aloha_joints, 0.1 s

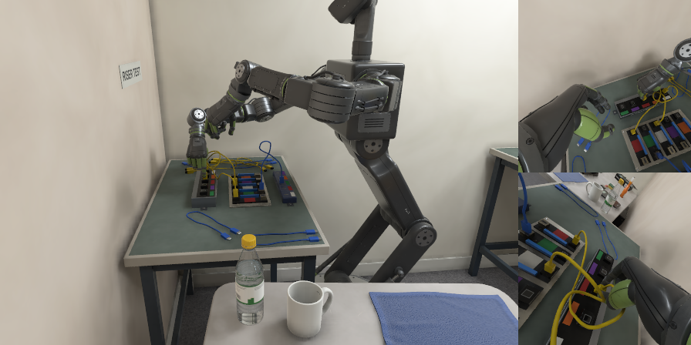R joints 62 17 -54 50 88 -78 -67, 572 -89 80, -5 0 -100, 3 100 0, 0, tips 14 38 124, 16 58 126, 7 45 62, -10 43 56, -22 41 51. L joints 95 50 -85 111 -102 65 -104, 493 107 285, -13 -42 -90, -99 -1 15, 28, tips 14 -25 125, 24 -68 126, 7 -68 125, -10 -40 66, -21 -39 60. Torso joints 456. Base. Camera 500 1186 553, -10 -93 -35, -99 11 -1
[1.658, 0.864, -1.488, 1.942, -1.777, 1.137, -1.819, 0.30, 0.014, -0.025, 0.125, 0.024, -0.068, 0.126, 0.007, -0.068, 0.125, -0.010, -0.040, 0.066, -0.021, -0.039, 0.060, 1.083, 0.303, -0.942, 0.872, 1.535, -1.364, -1.171, 0.00, 0.014, 0.038, 0.124, 0.016, 0.058, 0.126, 0.007, 0.045, 0.062, -0.010, 0.043, 0.056, -0.022, 0.041, 0.051, 0.456, 0.000, 0.000, 0.000]

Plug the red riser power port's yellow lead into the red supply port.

[1.658, 0.862, -1.488, 1.939, -1.776, 1.138, -1.821, 0.30, 0.015, -0.024, 0.125, 0.024, -0.068, 0.126, 0.007, -0.068, 0.125, -0.010, -0.040, 0.066, -0.022, -0.039, 0.059, 1.082, 0.301, -0.947, 0.868, 1.527, -1.368, -1.167, 0.00, 0.019, 0.068, 0.109, 0.022, 0.025, 0.109, 0.007, 0.045, 0.062, -0.010, 0.043, 0.056, -0.022, 0.041, 0.050, 0.455, 0.000, 0.000, 0.000]
